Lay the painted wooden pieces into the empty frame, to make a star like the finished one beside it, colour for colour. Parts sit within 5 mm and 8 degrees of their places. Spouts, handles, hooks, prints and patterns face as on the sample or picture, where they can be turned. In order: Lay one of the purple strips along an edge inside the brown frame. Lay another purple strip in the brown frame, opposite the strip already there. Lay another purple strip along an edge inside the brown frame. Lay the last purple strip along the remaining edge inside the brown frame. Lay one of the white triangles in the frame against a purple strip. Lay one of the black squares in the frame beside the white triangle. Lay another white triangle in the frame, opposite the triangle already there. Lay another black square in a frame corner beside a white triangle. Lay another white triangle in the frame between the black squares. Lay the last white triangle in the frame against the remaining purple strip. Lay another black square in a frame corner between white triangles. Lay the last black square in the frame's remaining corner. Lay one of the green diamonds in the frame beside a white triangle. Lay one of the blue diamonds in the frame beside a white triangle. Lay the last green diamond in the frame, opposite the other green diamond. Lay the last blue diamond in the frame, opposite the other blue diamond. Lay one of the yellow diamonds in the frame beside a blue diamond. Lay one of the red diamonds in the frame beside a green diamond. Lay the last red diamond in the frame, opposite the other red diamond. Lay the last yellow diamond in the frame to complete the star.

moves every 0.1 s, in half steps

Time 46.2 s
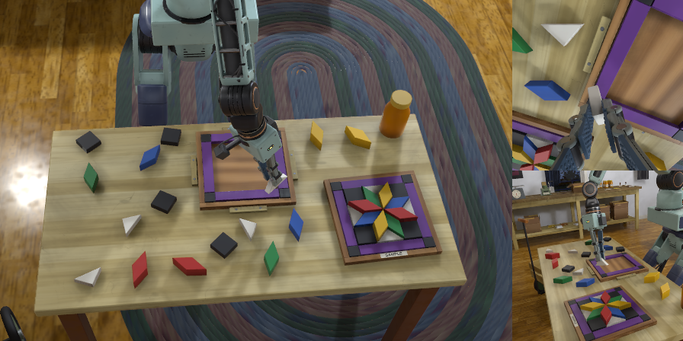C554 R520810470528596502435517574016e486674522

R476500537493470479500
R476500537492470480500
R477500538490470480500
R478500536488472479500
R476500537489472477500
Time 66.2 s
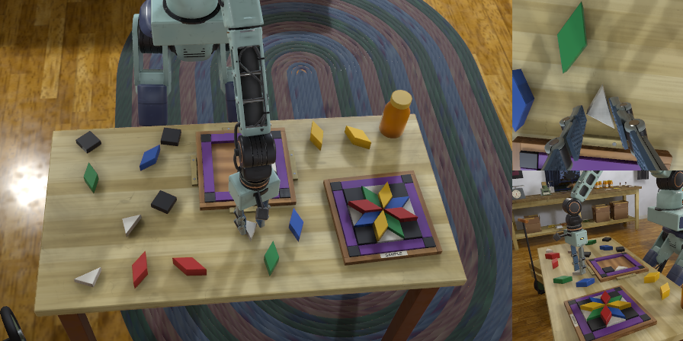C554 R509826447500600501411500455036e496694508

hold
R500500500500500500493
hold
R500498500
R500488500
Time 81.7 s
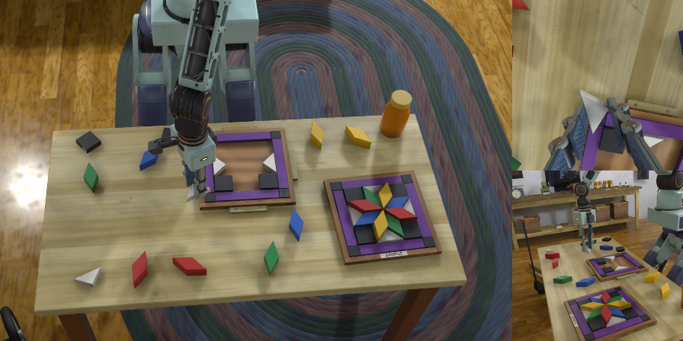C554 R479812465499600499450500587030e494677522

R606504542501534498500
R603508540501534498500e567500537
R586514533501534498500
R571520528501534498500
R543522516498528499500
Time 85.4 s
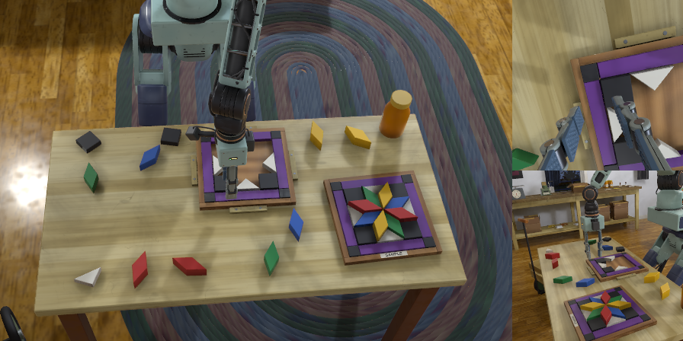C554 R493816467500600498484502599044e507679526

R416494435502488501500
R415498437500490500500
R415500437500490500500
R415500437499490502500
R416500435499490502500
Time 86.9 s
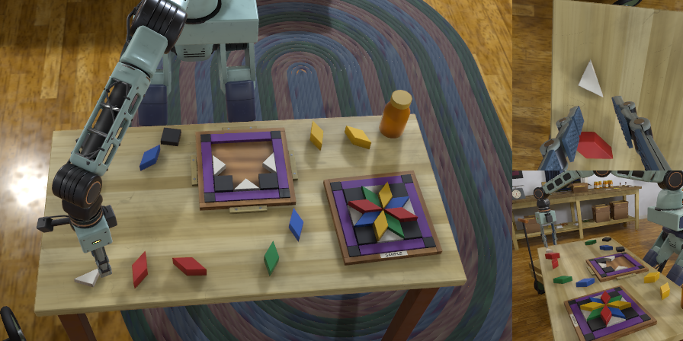C554 R426817416499600501456499590044e461718494

R454520462497490501500
R475522477498492499500
R490514489
R496508494497498501500
hold
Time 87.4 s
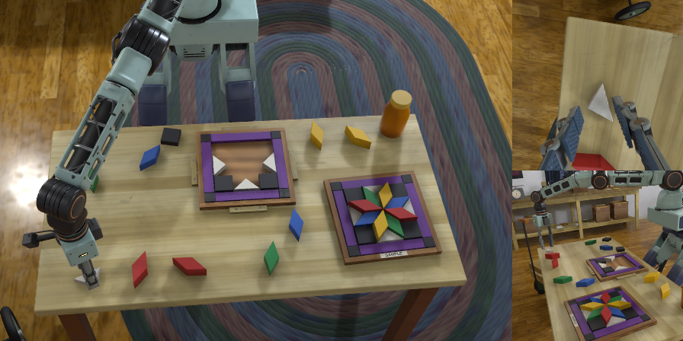C554 R421821412500600500451500587045e451732492

hold
hold
R500510500
R500520500
R499524502
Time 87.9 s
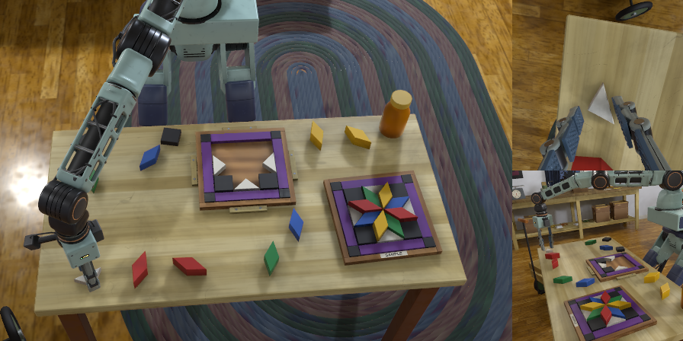C554 R421824412499600500451500587044e452733492

R500518500
R500510500
R500504500
hold
R500500500500500500482
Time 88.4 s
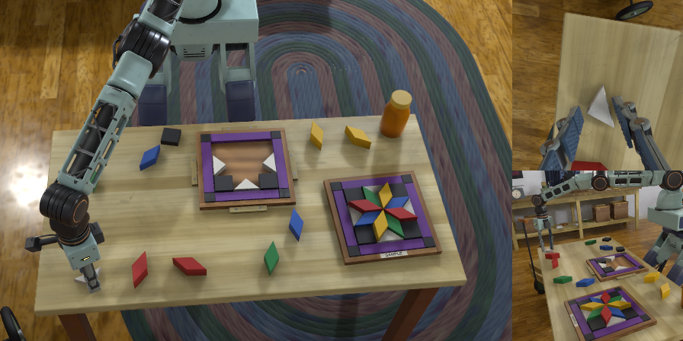C554 R421826412499600500451500587045e452734492

hold
hold
hold
hold
hold
R500494500500500500494
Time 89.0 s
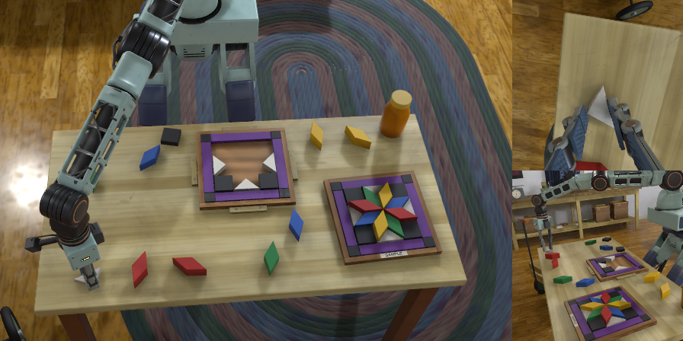C554 R421826412499600500451500587031e452734492

R500482500
R506468505500502500500
R516454517502506501500
R532450535502508501500
R548458556502508501500e571390519
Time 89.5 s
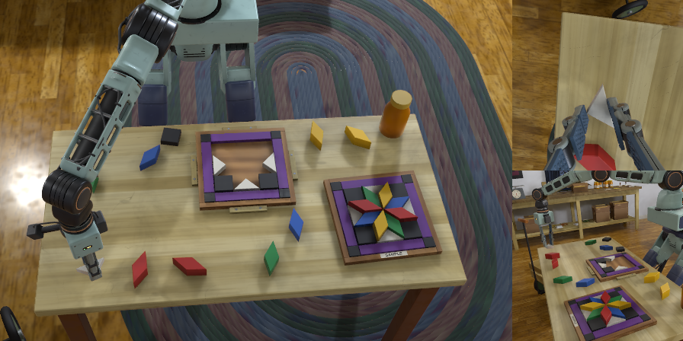C554 R424817416499600500455500589030e458720493

R561472571502508501500e577392528
R568484579503508499500e572404535
R569494582503508499500
R569500582503510499500
R567502581504510500500
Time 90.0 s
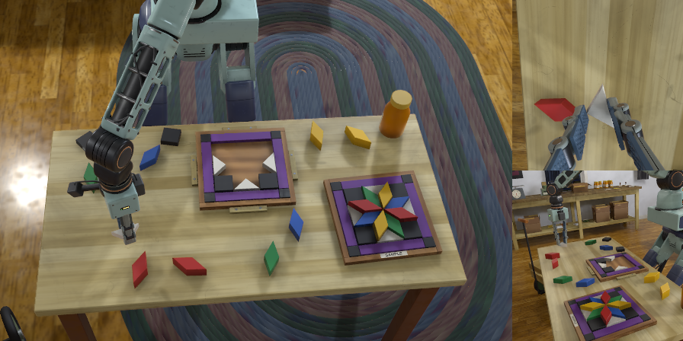C554 R440812434499600499461501592030e476695503

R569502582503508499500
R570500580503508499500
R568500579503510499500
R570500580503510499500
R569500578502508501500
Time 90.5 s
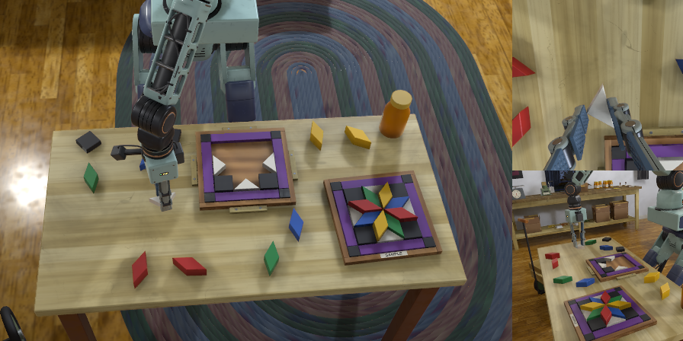C554 R460812458499600500470500595030e488681515

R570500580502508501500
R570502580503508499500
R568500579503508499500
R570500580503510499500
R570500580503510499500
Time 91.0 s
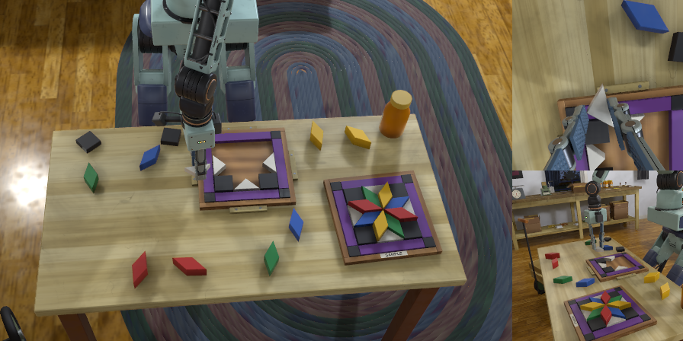C554 R477812477499600500477499597030e497672529

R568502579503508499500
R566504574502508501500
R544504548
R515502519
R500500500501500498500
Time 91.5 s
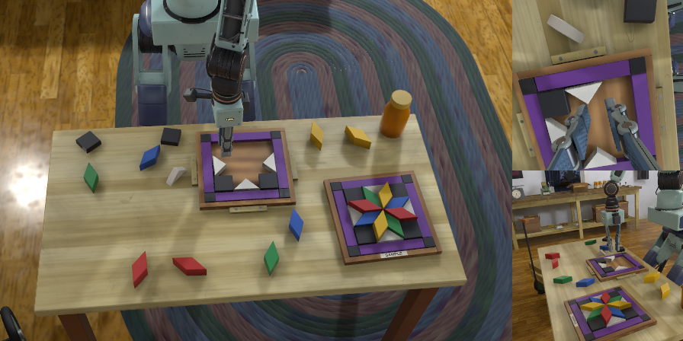C554 R492813494498600501483499599025e503668539

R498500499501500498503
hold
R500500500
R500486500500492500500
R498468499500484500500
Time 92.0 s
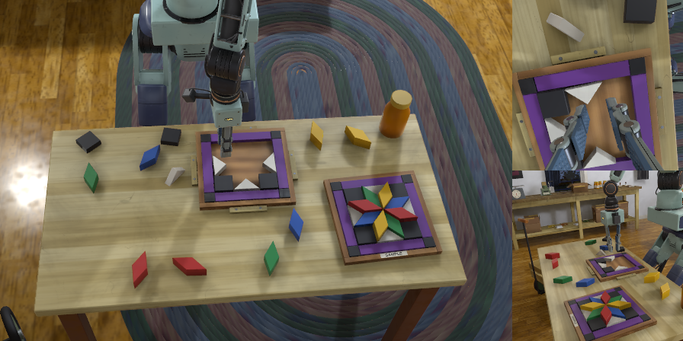C554 R492813495499600501483498598028e502667539

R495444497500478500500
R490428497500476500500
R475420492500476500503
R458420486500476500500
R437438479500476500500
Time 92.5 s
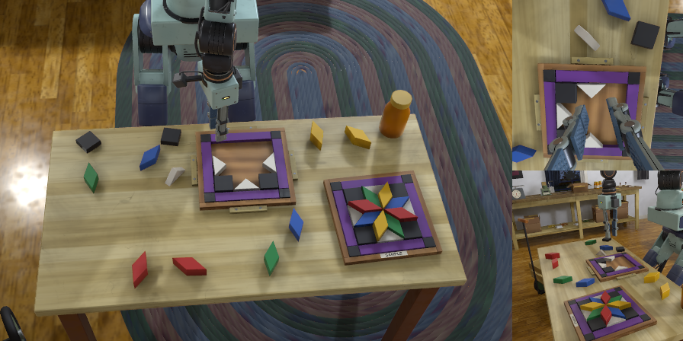C554 R488795493499600500463499593029e492658552

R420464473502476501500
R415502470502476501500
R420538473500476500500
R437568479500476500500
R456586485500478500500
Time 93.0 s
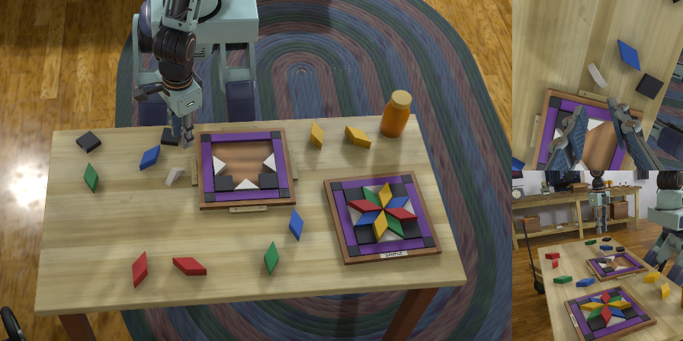C554 R467796486500600501441499581031e486661541

R474594490499478502500
R483598494497476501500
R491588496498476499500
R494576499498476499500
R498554499498480499500
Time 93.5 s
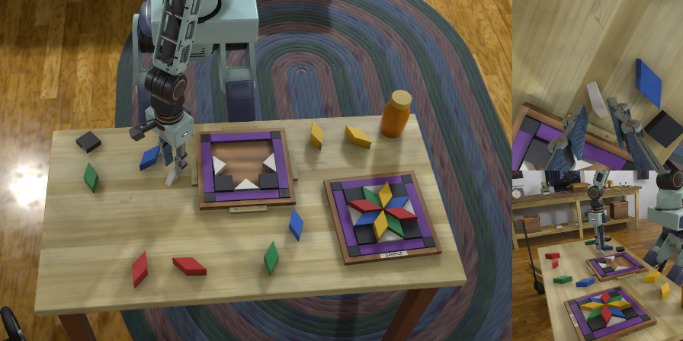C554 R462820484500600501425499566031e481673522

R502534501500484500500
R502518501500490500500
R500506500
hold
hold
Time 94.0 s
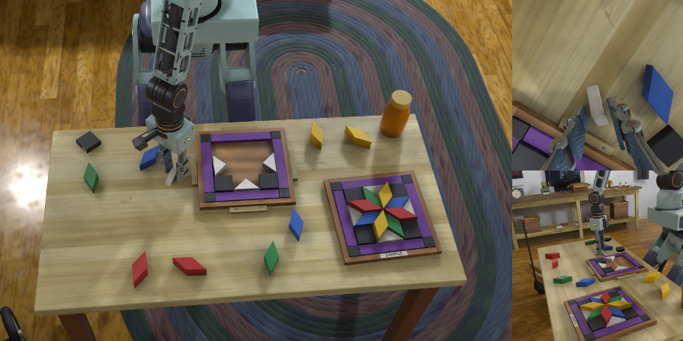C554 R462825484500600501420499559031e479676518

R500484500
R500470500
R500482500
R499504502
R500510500500500500500
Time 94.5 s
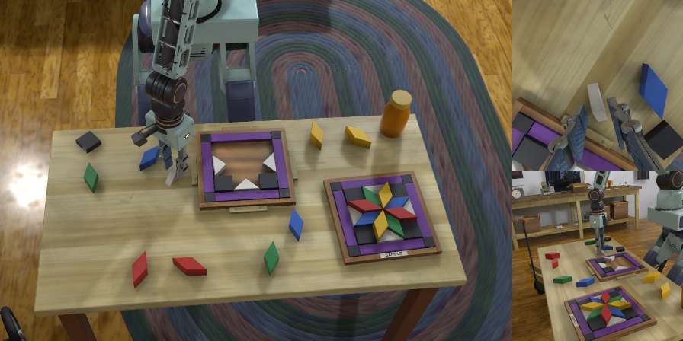C554 R462822485500600501420499560031e480674521

R500506500
hold
hold
R500500500500500500481
hold
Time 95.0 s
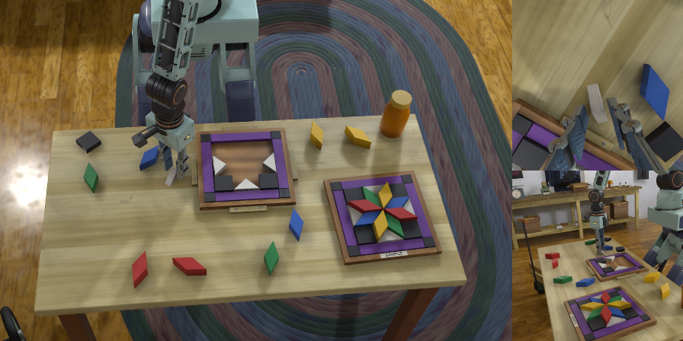C554 R462823485500600501420500560029e480674520

hold
hold
hold
hold
R500498500500500500494
R500492500
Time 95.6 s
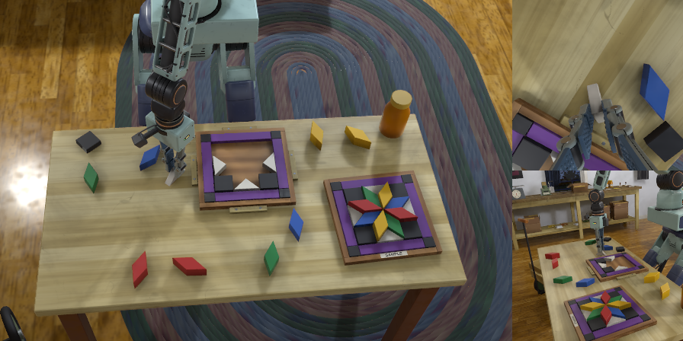C554 R462823485500600501420500560016e480674520

R500484500502502501500
R504472502511510501500
R512462503521520503500
R527458509526526506500
R543460512528526507500
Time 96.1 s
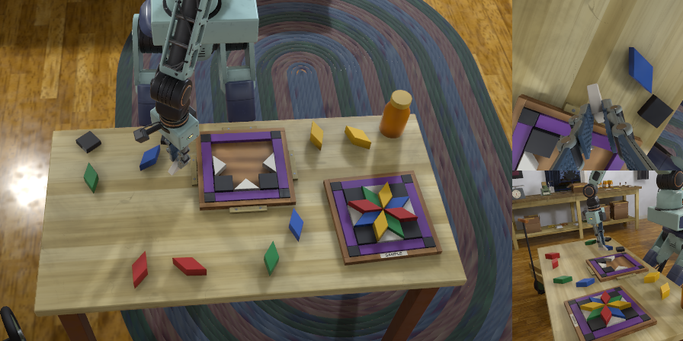C554 R465815486499599513428490569016e488674523

R555470515527526509500
R563480517529526509500
R567490517529524509500e557536487
R566496519526524510500
R568500520525524512500
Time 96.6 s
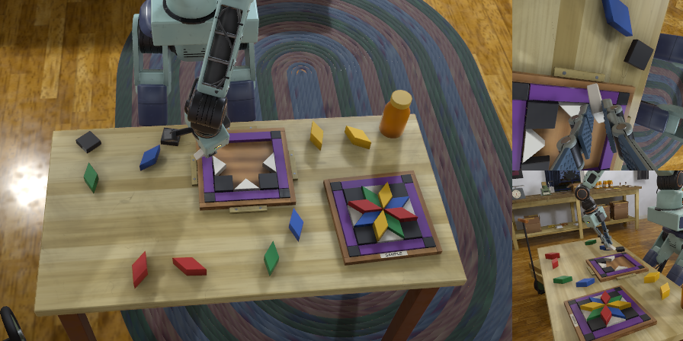C554 R483810490496592540450463578016e503681521

R565502518525524512500
R566508516527524513500
R563516517526522515500
R560526518525522517500
R553534514525520517500
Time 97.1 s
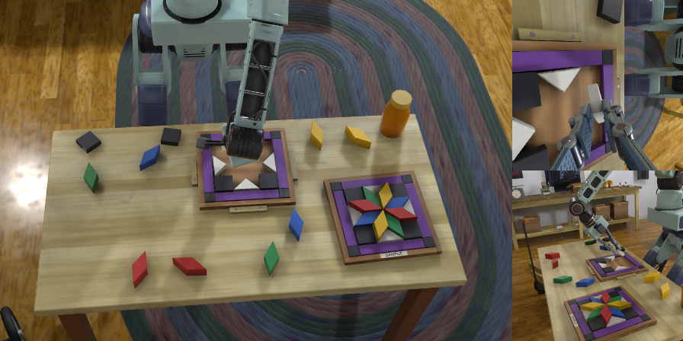C554 R500814495493578562474439575016e513696515

R536538508525520517500
R520538505524520518500
R507530503519516516500
R503520504514512513500
R500508500507506508500
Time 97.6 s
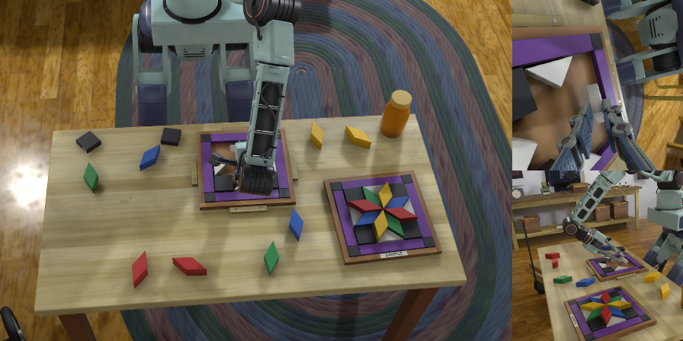C554 R504821496493565576493424565016e516715507

hold
R500500500
hold
R500502500
R500506500
R500510500
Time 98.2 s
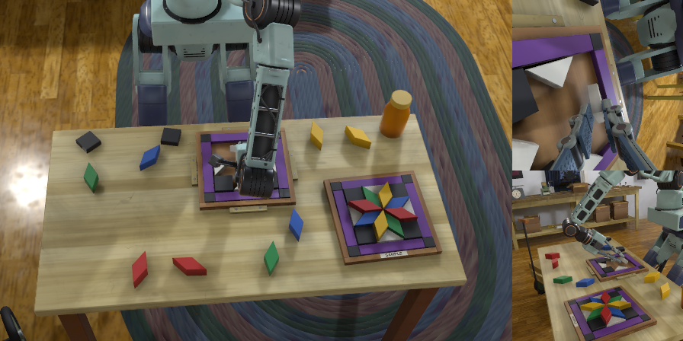C554 R504822496492564576495423564016e516717506

R500510500
R500506500
R500504500
R500502500500500500510
R500500496500500500505
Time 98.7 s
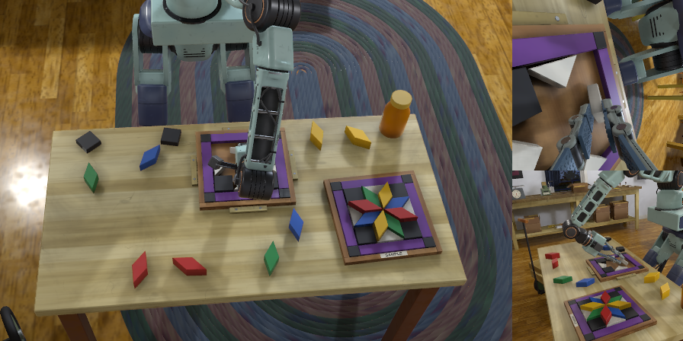C554 R504824496492564577495423564018e516718506

R502500492
R501500489
R502500487
R501500485
R501498485
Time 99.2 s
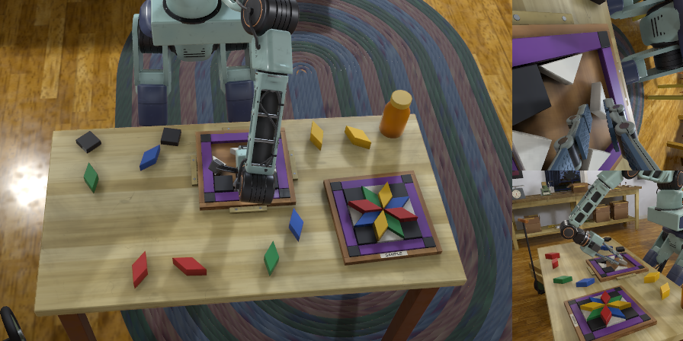C554 R505823493492564577494423564021e515720505

R501494480
R501492479498502499500
R502492483486502498500
R503490495470500497500
R503486504464498496500
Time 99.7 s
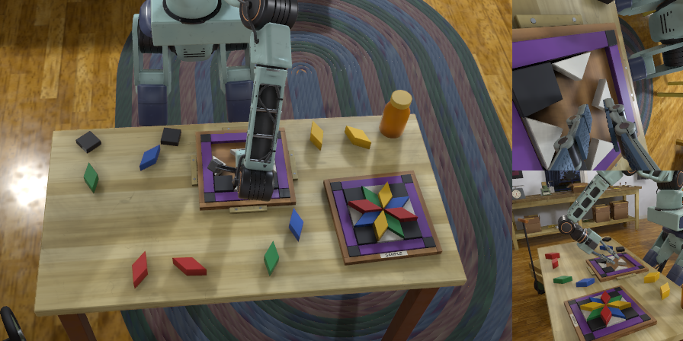C554 R505822489494572570494430571021e515714507

R500484509464500496500
R498488513466500497500e520416561
R497490516465500499524
R499494520465500499500
R499498521466498497500
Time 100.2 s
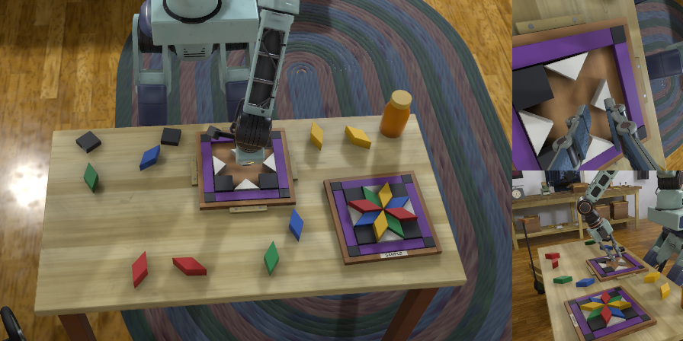C554 R505819492496589545492455589023e519691522

R499500521464498496500
R499500521464500496500
R498500519466500497500
R498500514468500498500
R498500508471500500500
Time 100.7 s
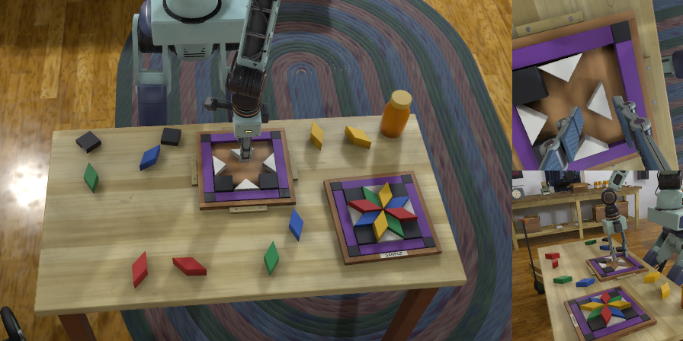C554 R504819498499599511491489599045e515675537

R500500504478500500500
R499500502487500498500
hold
R500500500
hold
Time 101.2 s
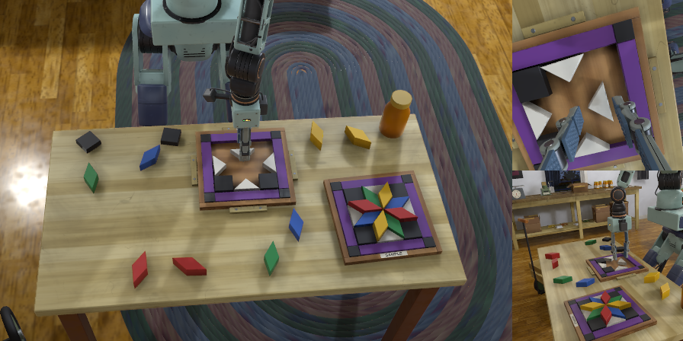C554 R504819499500600500491500600045e512671540

R500502500
R500510500
R501518503
R501520503
R500518500
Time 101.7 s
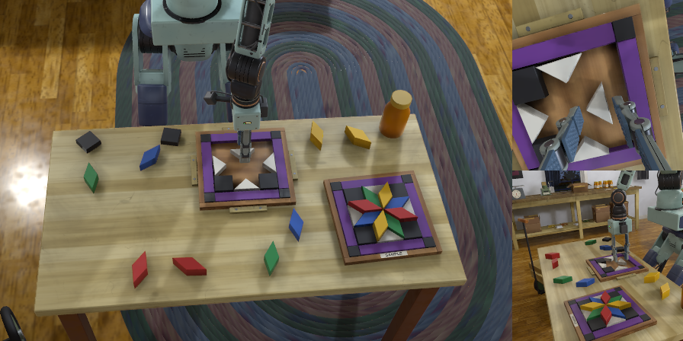C554 R504821499500600500490500600045e512673538

R500512500
hold
hold
R498500499500500500482
hold
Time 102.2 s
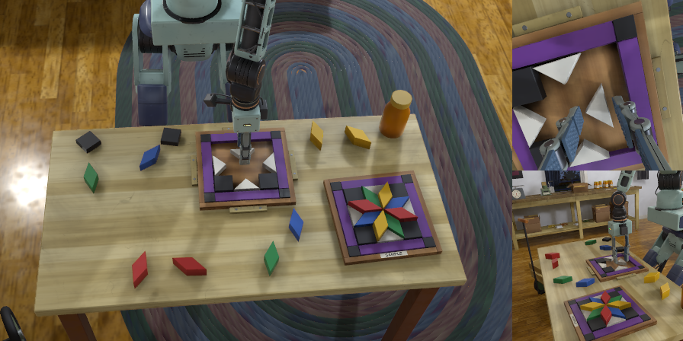C554 R504823499500600500490500600043e512674536

hold
hold
R500500500500500500493
hold
R500498500
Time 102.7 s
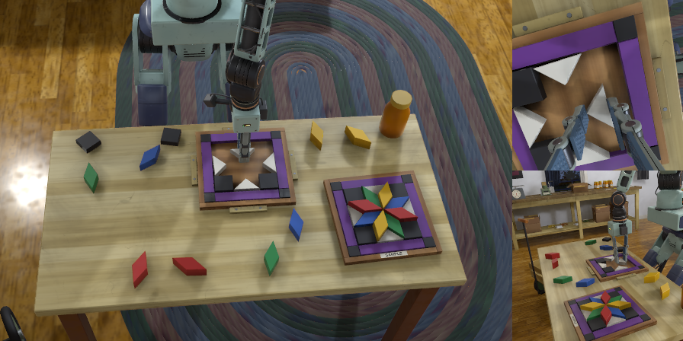C554 R504824499500600500490500600030e512674536

R500490500
R501482503
R499480521
R497484539502500501500
R495490538
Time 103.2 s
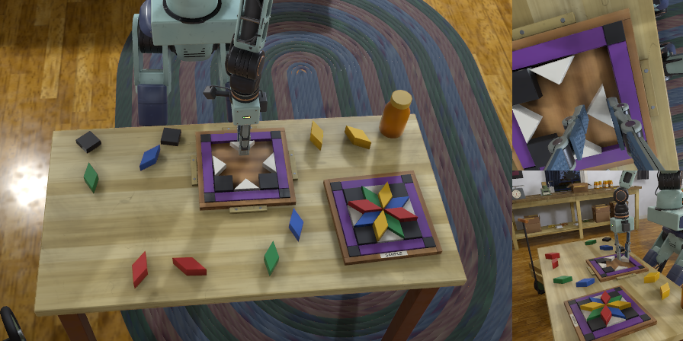C554 R504820502500600500490500600030e511671541

R499498524504500502500
R500502513
hold
hold
hold
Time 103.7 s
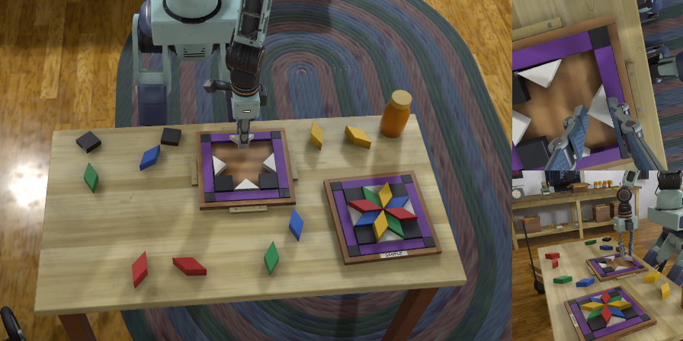C554 R503819507499600502491498600030e511670543

R500500500502502501500
R499502497504502500500
R499506497505500498500
R498508499
R500508500
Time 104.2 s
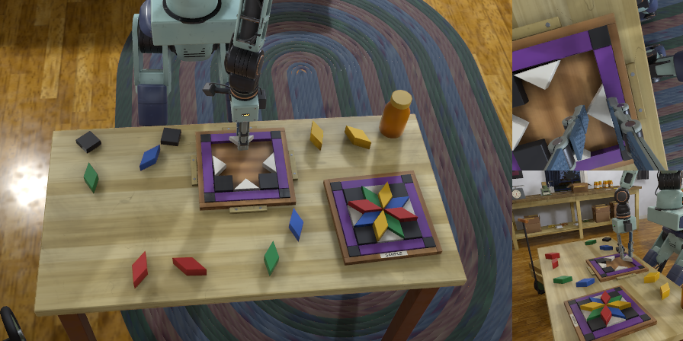C554 R503821506500600505491495599030e512671540

R500508500
R501508498
R500510500
R500510500
R500508500
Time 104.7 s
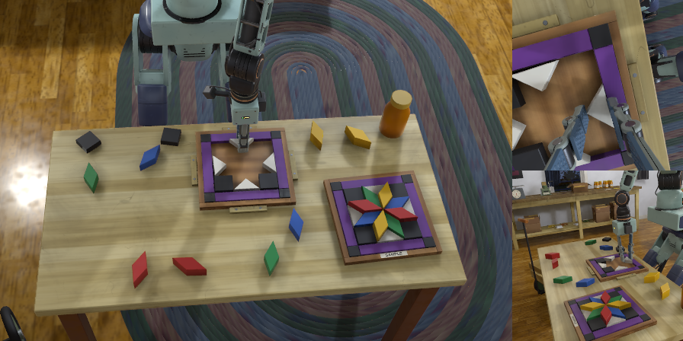C554 R503823506500600505491495599030e512673538

R500506500
hold
hold
R500500500
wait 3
R500500500500500500510
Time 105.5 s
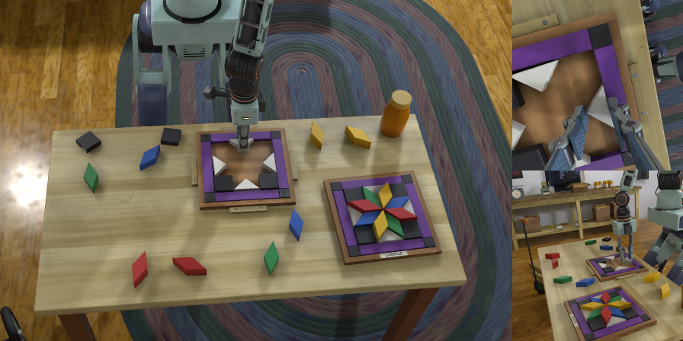C554 R503823506500600505491495599030e512673538

R500500500500500500508
hold
hold
R500496500
R500486500
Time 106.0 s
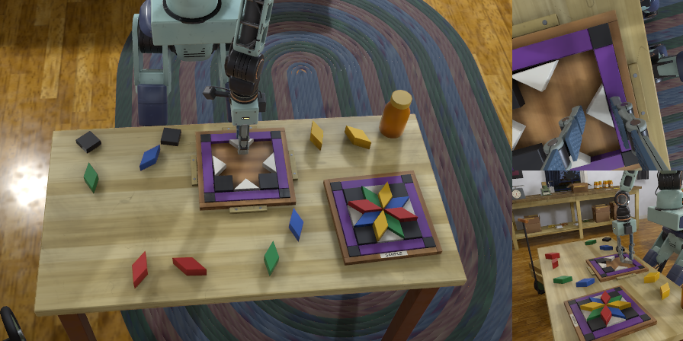C554 R503823506500600505491495599038e512673538

R491476500500498500500
R467468500500490500500
R438468499500484500520
R411478500500480500500
R396488499498480499500
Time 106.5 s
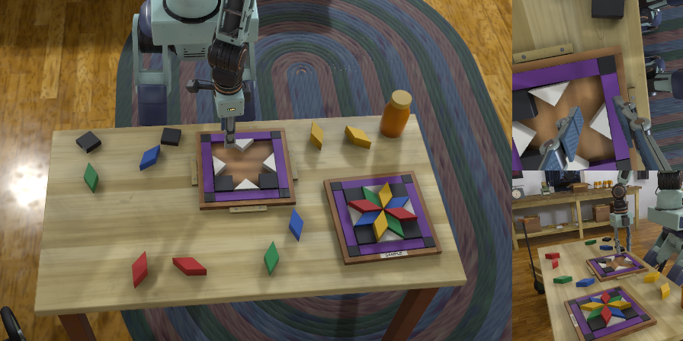C554 R491816506500600505481496598051e503667540

R389494500498480499500
R391498501499482502500
R391500501499482502500
R387500499499480502500
R387500499499480502500
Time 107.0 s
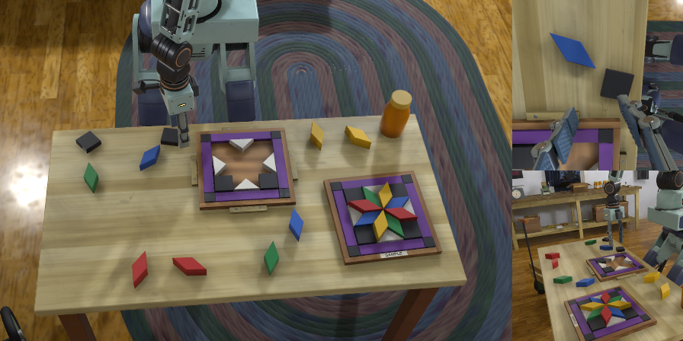C554 R461815507500600503463497593059e483665533

R390500498499480502500
R391500501498482499500
R391500501498482499500
R389500500499480502500
R391502501499480502500
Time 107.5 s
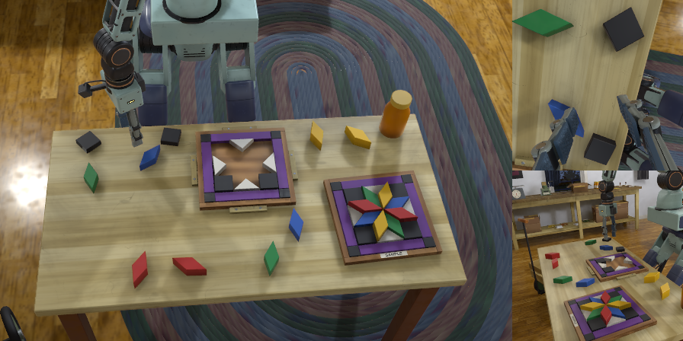C554 R432815507501600502447499585059e463667530

R389506500499480502500
R395510501499482502500
R413514500499482502500e446524487
R436518500497482501500e456522490
R463520498497484501500e466518492
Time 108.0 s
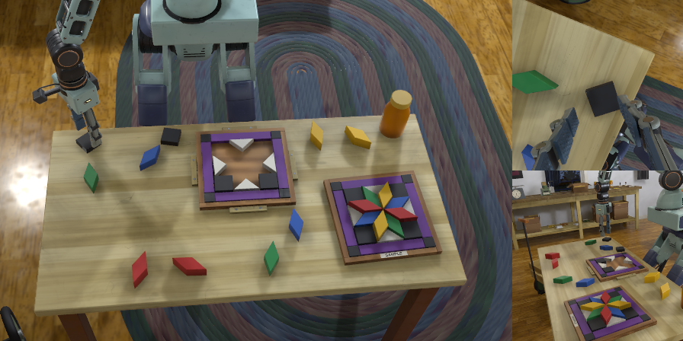C554 R407818507501600501433500574059e446672527

R482518500499490502500
R496508500499496502500
R500502500
hold
hold
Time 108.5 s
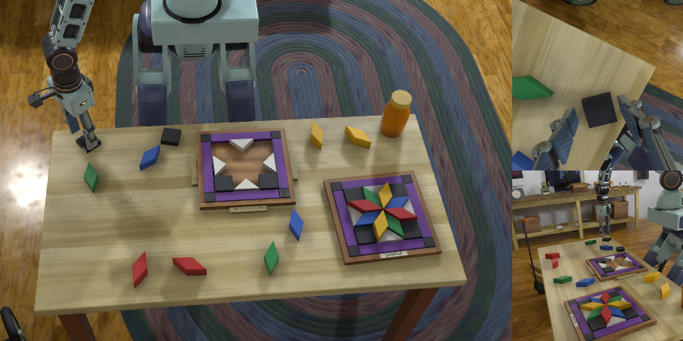C554 R405821507500600501429500571059e443674526

R500512500
R499522502
R499524502
R500516500
R500510500
